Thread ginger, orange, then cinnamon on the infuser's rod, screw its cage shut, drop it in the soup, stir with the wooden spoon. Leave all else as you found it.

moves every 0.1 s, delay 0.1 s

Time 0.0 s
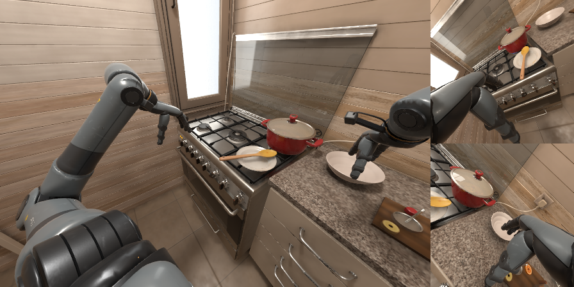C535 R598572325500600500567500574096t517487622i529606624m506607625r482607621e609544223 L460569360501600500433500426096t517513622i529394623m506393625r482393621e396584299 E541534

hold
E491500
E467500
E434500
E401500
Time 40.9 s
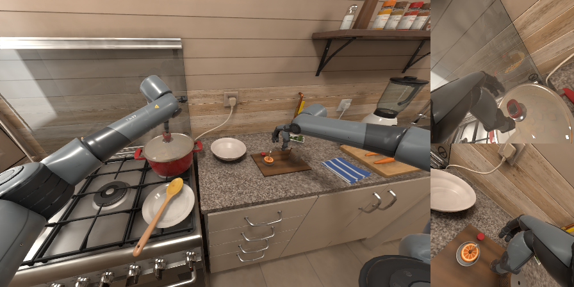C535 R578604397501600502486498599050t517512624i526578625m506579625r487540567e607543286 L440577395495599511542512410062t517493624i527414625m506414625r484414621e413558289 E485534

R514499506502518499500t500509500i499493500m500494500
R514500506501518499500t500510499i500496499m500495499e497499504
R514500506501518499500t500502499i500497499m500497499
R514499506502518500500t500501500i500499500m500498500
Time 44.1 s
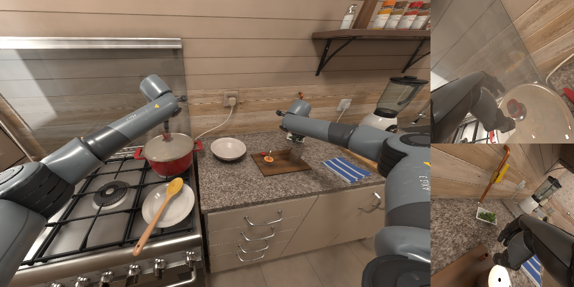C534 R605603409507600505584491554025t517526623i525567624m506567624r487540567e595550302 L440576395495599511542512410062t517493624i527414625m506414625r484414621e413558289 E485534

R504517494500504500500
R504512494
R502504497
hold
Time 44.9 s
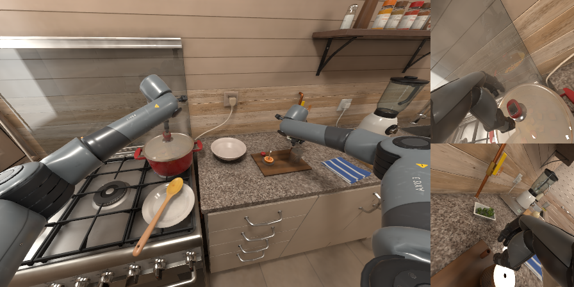C535 R606609407508600504587491549025t517526623i525567624m506567624r487540567e595552302 L441576395495599511542512410062t517493624i527414625m506414625r484414621e413557289 E485534

R498518506
R497523507
R498523505
R498519503
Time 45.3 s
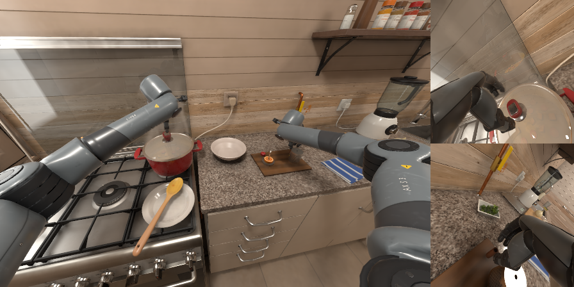C535 R605616409508600504587491549025t517526623i525567624m506567624r487540567e592555305 L441576395495599511542512410062t517493624i527414625m506414625r484414621e413557289 E485534

R499515500
R500509499
hold
R500500500
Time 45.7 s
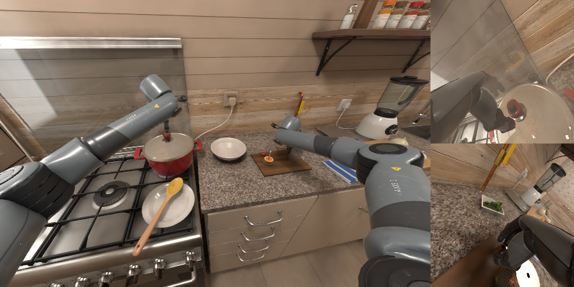C535 R605622410508600504587491549025t517526623i525567624m506567624r487540567e591558306 L440576395495599511542512410062t517493624i527414625m506414625r484414621e413557289 E485534

Rt500502500i500498500m500497500
Rt500505500i500496500m500495500
Ri500496500m500495500
Rt500504500i500495500m500495500
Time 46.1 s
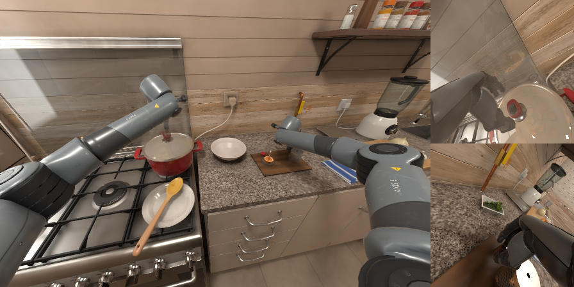C535 R605622410508600504587491549019t517529623i525565625m506564625r487540567e591558306 L440576395495599511542512410062t517493624i527414625m506414625r484414621e413557289 E485534

Rt500504500i500495500m500495500
Rt500504500i500495500m500495500
Rt500504500i500495500m500495500
Rt500504500i500495500m500495500
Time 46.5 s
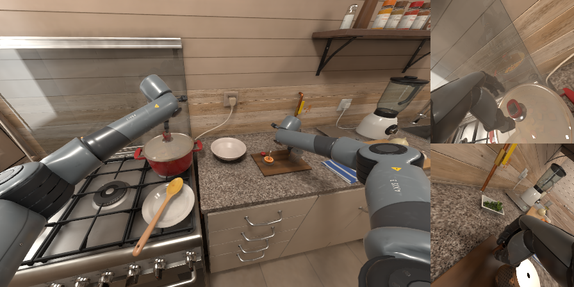C535 R605622410508600504587491549009t517533624i525559625m506558625r487540567e591558306 L440576395495599511542512410062t517493624i527414625m506414625r484414621e413557289 E485534

Rt500501500i500499500m500499500
Rt500505498i500499499m500499498r500500499
Rt501509497i500497498m500497498r500500497
Rt501511496i500495498m500496497
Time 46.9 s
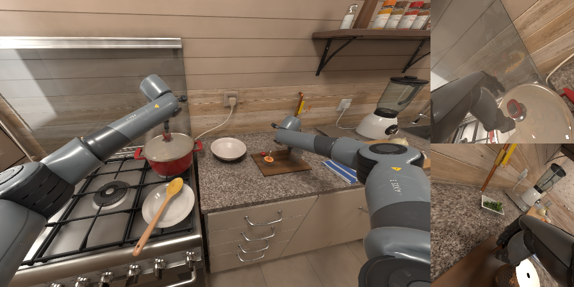C535 R605622410508600504587491549007t517534624i524558625m506557624r487540567e591558306 L440576395495599511542512410062t517493624i527414625m506414625r484414621e413557289 E485534

Rm500495498r500500497
Rt501509497r500500497
Rr500500497
Rr500500497
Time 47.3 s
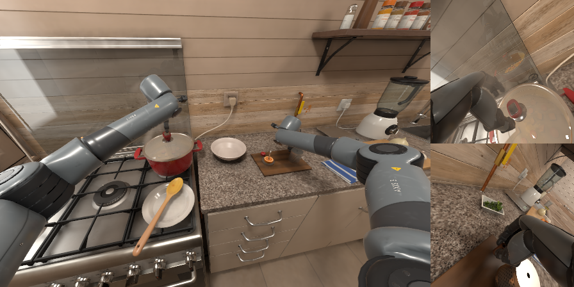C535 R605622410508600504587491549005t517535623i524558624m506556624r487540563e591558306 L440576395495599511542512410062t517493624i527414625m506414625r484414621e413557289 E485534

hold
R500499500r500500497
R500495500
R500490500
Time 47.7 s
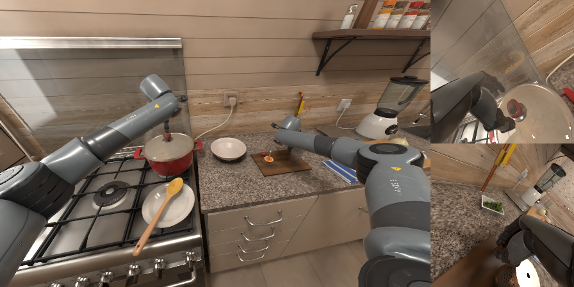C535 R605622410508600504587491549005t517535623i524558624m506556624r487540559e591558306 L440576395495599511542512410062t517493624i527414625m506414625r484414621e413557289 E485534

R500486500r500501498
R500481500e502490498
R500471500e502485497
R499463499r500502499
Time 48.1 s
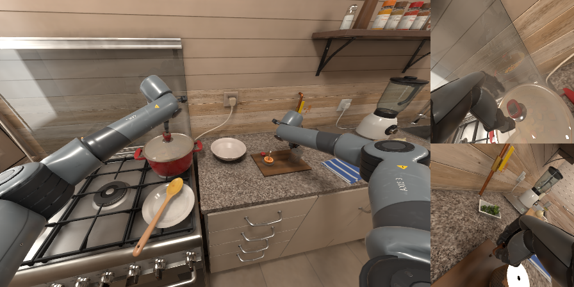C535 R605615410508600504587491549005t517535623i524558624m506556624r487541557e591556305 L441577395495599511542512410062t517493624i527414625m506414625r484414621e413558289 E485534

R492460495500498500500
R483463492500496500500
R471478486500493500500
R461494481499490500500
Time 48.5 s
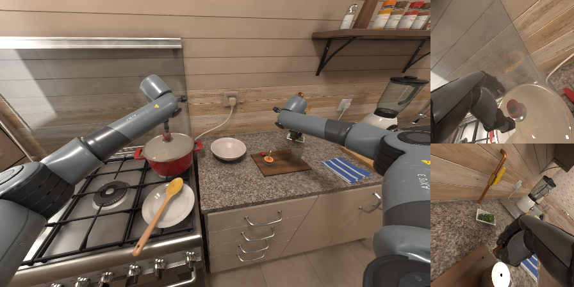C535 R600598408508600505585491552005t517535623i524558624m506556624r486543556e594549303 L440576395495599511542512410062t517493624i527414625m506414625r484414621e413558289 E485534

R457501478499488500500
R457503478499489501500e509493489
R456503479500489501500e506492492
R457502479500489500500
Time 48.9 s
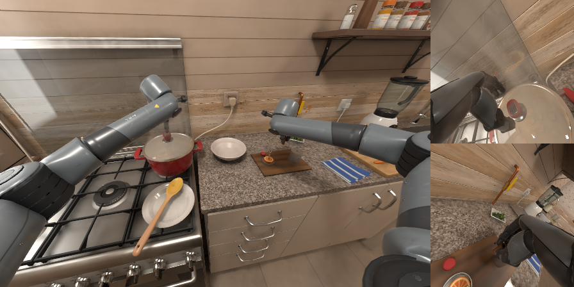C535 R581599399507600506575491566005t517535623i524558624m506556624r486543556e599546297 L440576395495599511542512410062t517493624i527414625m506414625r484414621e413558289 E485534

R466501483499491500500
R476501488499494501500
R487501494499497501500
R496501498
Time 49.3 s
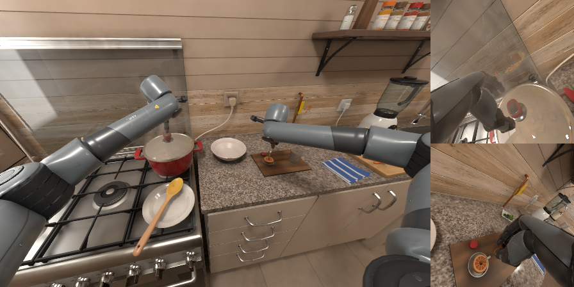C535 R568599392506600507566491574005t517535623i524558624m506556624r486543556e600545295 L441577395495599511542512410062t517493624i527414625m506414625r484414621e413558289 E485534

R499500500500499500500
hold
hold
R500504499t500508498i500494498
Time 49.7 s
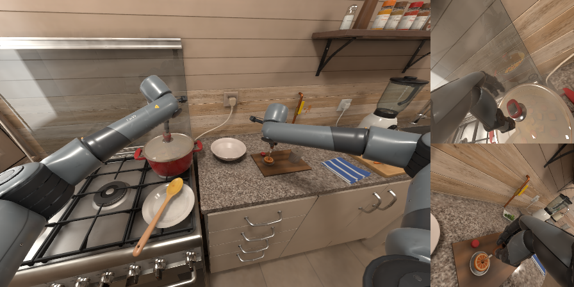C535 R567599392506600507566491575005t517535623i524558624m506556624r486543556e600545295 L440577395495599511542512410062t517493624i527414625m506414625r484414621e413558289 E485534

R500508498
R500509498
R500508499
R500510500
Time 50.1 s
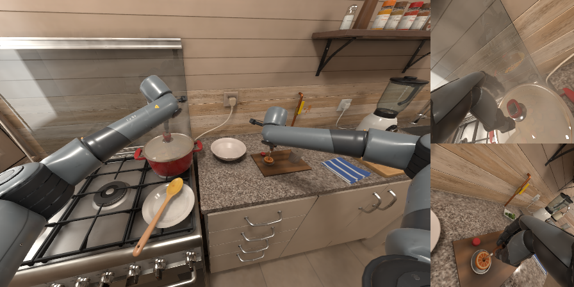C535 R567603392506600506566491575005t517534623i524557624m506556624r486543556e601545295 L440577395495599511542512410062t517493624i527414625m506414625r484414621e413558289 E485534

R500513500
R500519500
R500524500
R500523499
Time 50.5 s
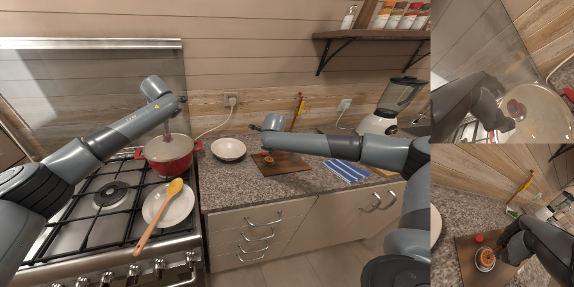C535 R567610392506600506566491575005t517534623i524557624m506556624r486543556e600547296 L440577395495599511542512410062t517493624i527414625m506414625r484414621e413558289 E485534

R500517499t500507498i500497499m500497499
R500509500t500502500i500499500m500499500
Rt500499500i500501500m500501500
Rt500499500i500501500m500501500
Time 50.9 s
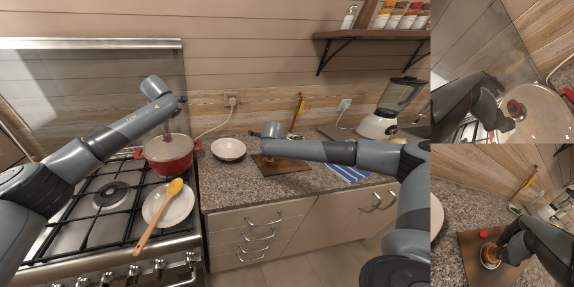C535 R567616392506600506566491575007t517533624i524557624m506556625r486543556e600550296 L440577395495599511542512410062t517493624i527414625m506414625r484414621e413558289 E485534

Rt500498500i500502500m500502500
Rt500498500i500503500m500503500
Rt500495500i501506500m500508500r500499502
Rt500494500i501508500m500509500r500499505
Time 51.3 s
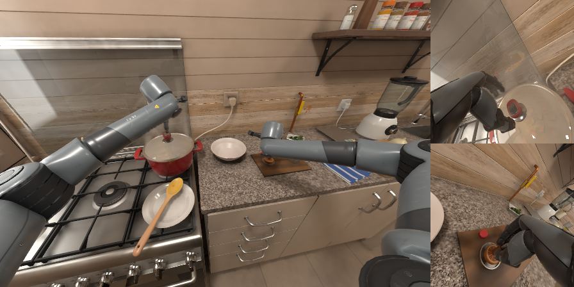C535 R567616392506600506566491575012t516531624i525560624m506559624r486543556e600550296 L440577395495599511542512410062t517493624i527414625m506414625r484414621e413558289 E485534

Rm500507500r500499505
Rr500499505
Ri500502500r500499505
Rr500499505
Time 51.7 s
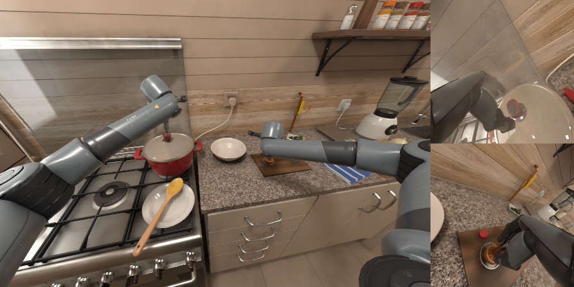C535 R567616392506600506566491575025t516526624i525567624m506567624r487541562e600550296 L440577395495599511542512410062t517493624i527414625m506414625r484414621e413558289 E485534

hold
hold
R500490499
R501480500t500497500i500502500m500503500
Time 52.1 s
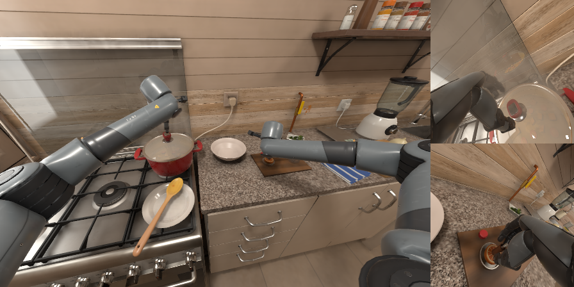C535 R567615392506600506566491575026t516525624i525568624m506568624r487540567e600550296 L440577395495599511542512410062t517493624i527414625m506414625r484414621e413558289 E485534

R508471500t500492500i501508500m500509500
R517469501499500501500t500487500i501513500m500514500e506485489
R531479502498499502500t500484500i502516500m500516500
R542493502498498502500t500486500i501514500m500513500
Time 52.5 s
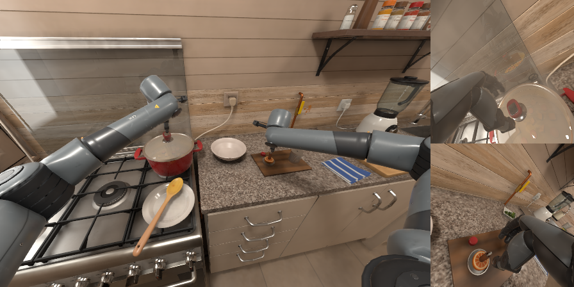C535 R572603392505600506565492575046t516516624i526578625m506579625r487540567e602545294 L441576395495599511542512410062t517493624i527414625m506414625r484414621e413557289 E485534

R547500503498498502500i501508500
R547501503498499502500
R545503503498499501500
R541506502499499501500
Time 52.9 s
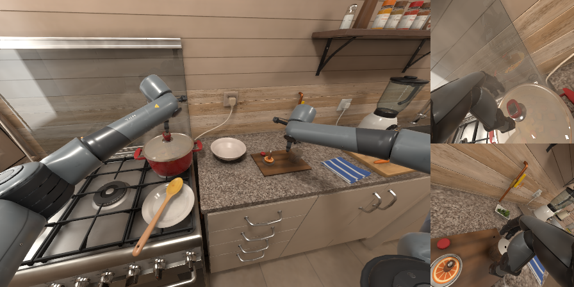C535 R593603393502600502564497577068t516505624i527589625m506589625r487540567e606543287 L440576395495599511542512410062t517493624i527414625m506414625r484414621e413558289 E485534

R529512501499499501500
R516515501
R507511501
hold
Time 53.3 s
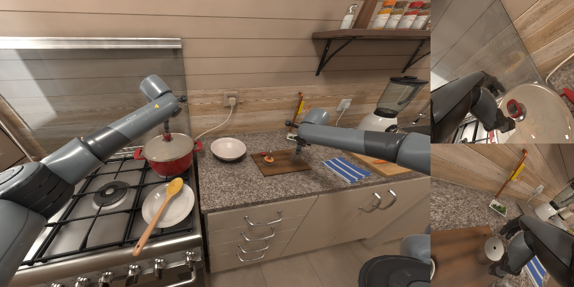C535 R604608393501600501563499578068t516504624i527589625m506589625r487540567e607544285 L440576395495599511542512410062t517493624i527414625m506414625r484414621e413558289 E485534

hold
hold
R500500499
hold
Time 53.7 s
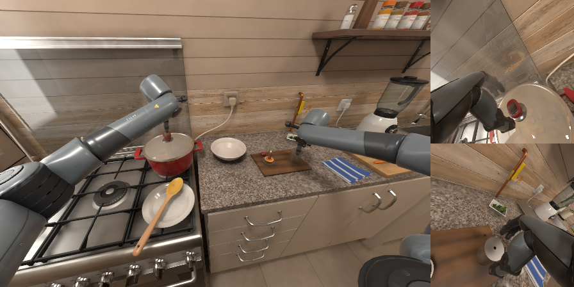C535 R604608393501600501563499578068t516504624i527589625m506589625r487540567e607544285 L440576395495599511542512410062t517493624i527414625m506414625r484414621e413558289 E485534

hold
hold
R499506503
R498513506
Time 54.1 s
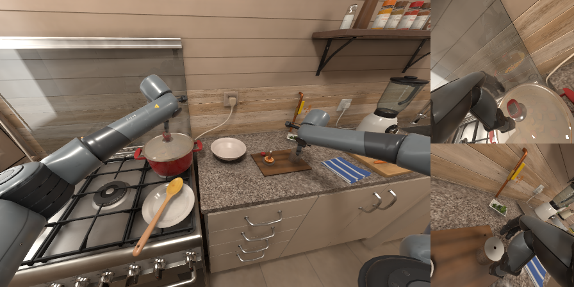C535 R604609393501600501563499578068t516504624i527589625m506589625r487540567e607544285 L440576395495599511542512410062t517493624i527414625m506414625r484414621e413558289 E485534

R499517504
R500516501
R500509500
hold
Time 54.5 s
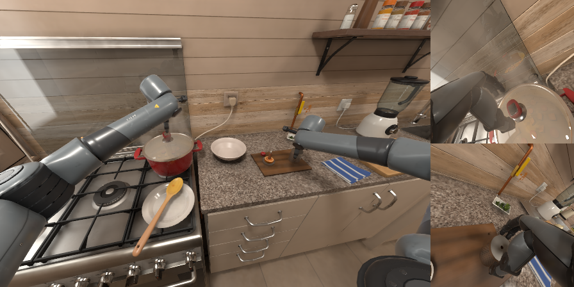C535 R604616395501600501563499578068t516504624i527589625m506589625r487540567e606547287 L440576395495599511542512410062t517493624i527414625m506414625r484414621e413557289 E485534

hold
Rt501502500i500497500m500497500
R500500500t501505500i499495500m500495500
Ri499495500m500495500
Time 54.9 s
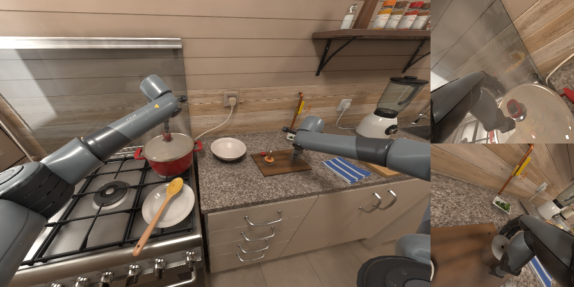C535 R603616395501600501563499578066t517505624i527587625m506588625r487540567e606547288 L440576395495599511542512410062t517493624i527414625m506414625r484414621e413558289 E485534

Rt500504500i499495500m500495500
Rt500504500i500495500m500495500
Rt500504500i500495500m500495500
Rt500504500i500495500m500495500
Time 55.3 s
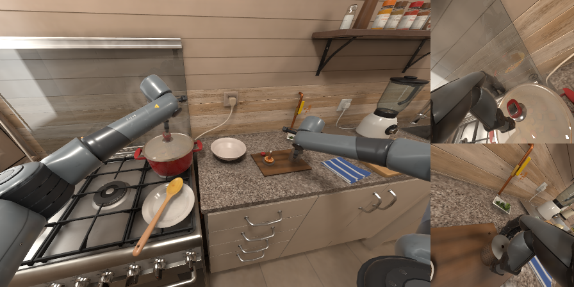C535 R603616395501600501563499578054t517510624i527581625m506581625r487540567e606547288 L440576395495599511542512410062t517493624i527414625m506414625r484414621e413558289 E485534

Rt500499500i500499500m500495500
Ri500501500m500498500
Rt500505500i500498500
Rt500512499i500495500m500497499r500500497
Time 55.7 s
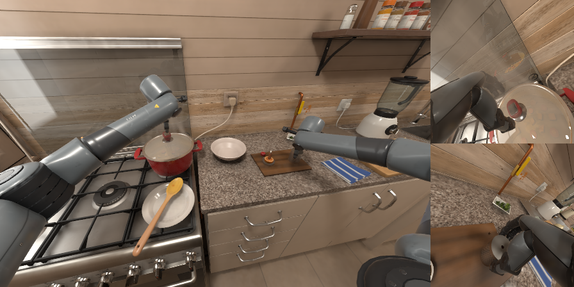C535 R604616395501600501563499578053t517509624i527580625m506578625r487540567e606547287 L440576395495599511542512410062t517493624i527414625m506414625r484414621e413558289 E485534

Rt501516498i499493499m500495498
Rt501513498r500500497
Rt501514499i499492499m500492499r500500497
Rm500492499r500500497
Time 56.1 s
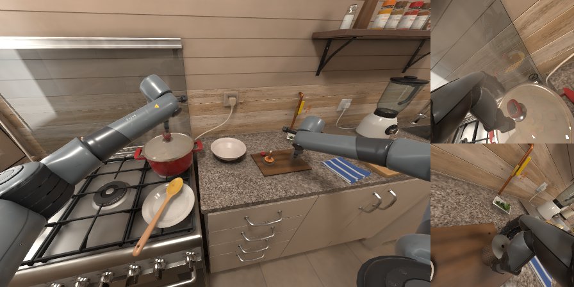C535 R604616395501600501563499578049t517513623i526579624m506578624r487541563e606547287 L440576395495599511542512410062t517493624i527414625m506414625r484414621e413558289 E485534

Rr500500497
hold
R500499500r500501497
R500494500
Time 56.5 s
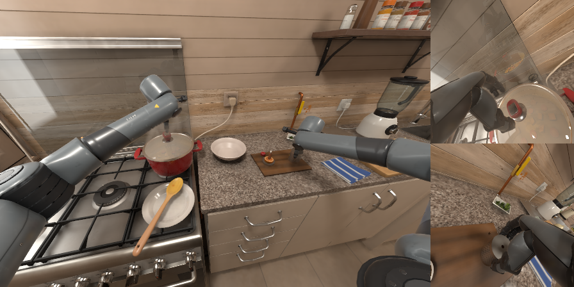C535 R604616395501600501563499578049t517512624i526578625m506577625r487541560e606547287 L440576395495599511542512410062t517493624i527414625m506414625r484414621e413558289 E485534

R500488500
R500477499r500501498
R499468499e500488496
R498459499
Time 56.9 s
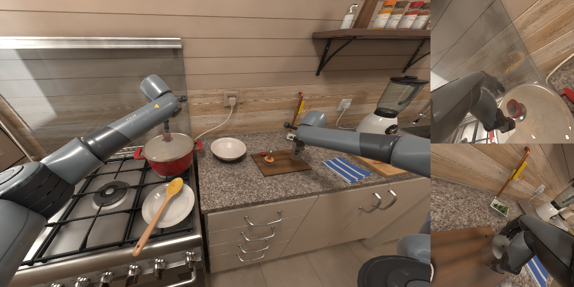C535 R604609395501600501563498578049t517512624i526578625m506577625r487542557e607546286 L440576395495599511542512410062t517493624i527414625m506414625r484414621e413557289 E485534

R494456499
R480469498500499500500
R464484497500497500500
R455495496500496500500
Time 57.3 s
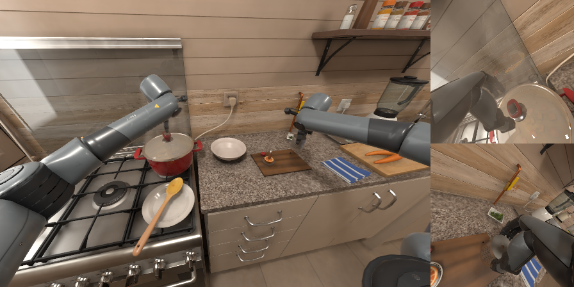C535 R597594394501600502562498578049t517512624i526578625m506577625r486542556e606541285 L440576395495599511542512410062t517493624i527414625m506414625r484414621e413557289 E485534

R452500496500497500500
R452502495499497500500
R455501495500497500500
R463501496500497500500e493499510
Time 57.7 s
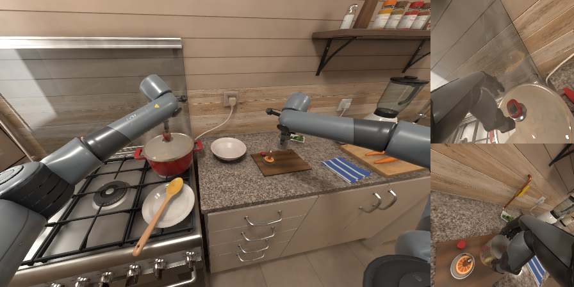C535 R577593393501600501558498581049t517512624i526578625m506577625r486542556e604542289 L440576395495599511542512410062t517493624i527414625m506414625r484414621e413557289 E485534

R474501497
R486500499500499500500
R496500499
hold
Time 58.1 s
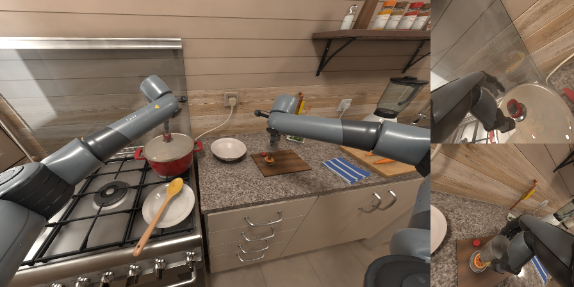C535 R567594392501600502556498583049t517512624i526578625m506577625r486542556e602542292 L441577395495599511542512410062t517493624i527414625m506414625r484414621e413558289 E485534

hold
hold
hold
R502504500
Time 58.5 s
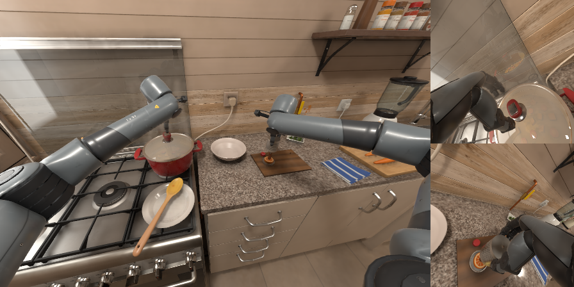C535 R567594392501600502556498583049t517512624i526578625m506577625r486542556e602542292 L440577395495599511542512410062t517493624i527414625m506414625r484414621e413558289 E485534

R504508499
R503514499
R501519500
R500523500
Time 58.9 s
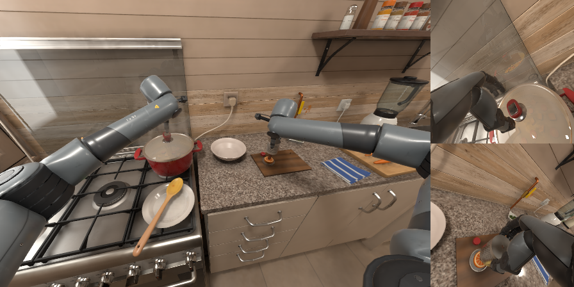C535 R568599392501600501556498583049t517512624i526578625m506577625r486542556e602543292 L440577395495599511542512410062t517493624i527414625m506414625r484414621e413558289 E485534

R499525500
R499521500
R500516499
R500511499
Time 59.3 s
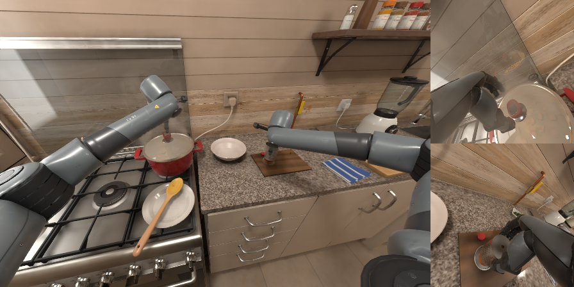C535 R568609392501600501556498583049t517512624i526578625m506577625r486542556e602546293 L440577395495599511542512410062t517493624i527414625m506414625r484414621e413558289 E485534

R500508499
R500507500t502515498
R500508500
R500509500
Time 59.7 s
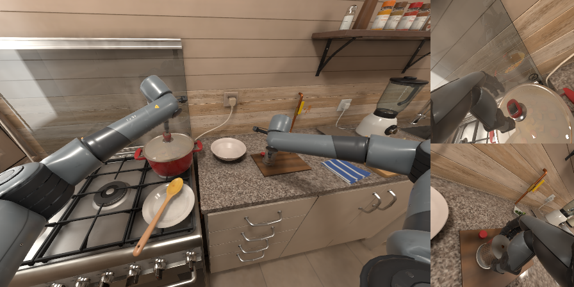C535 R568612392501600501556498583049t517512624i526578625m506577625r486542556e602547294 L440577395495599511542512410062t517493624i527414625m506414625r484414621e413558289 E485534

R500507500t501511499i500494500m500495499
Rt500504500i500498500m500498500
R500500500t500499500i500501500m500501500
Rt500499500m500501500
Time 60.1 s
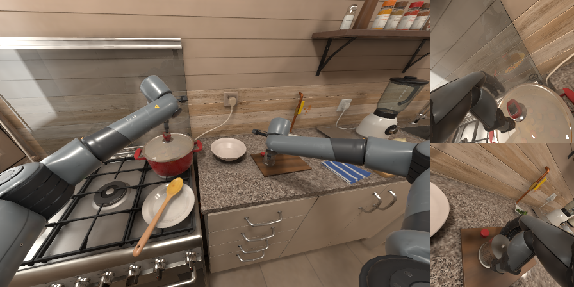C535 R568615392501600502556498583050t517511624i526579625m506577625r486542556e602548294 L440577395495599511542512410062t517493624i527414625m506414625r484414621e413558289 E485534

R500500500t500498500i500502500m500502500
Rt500498500i500502500m500502500
Rt500495500i501505500m500507500r500499502
Rt500494500i501508500m500510500r500499505
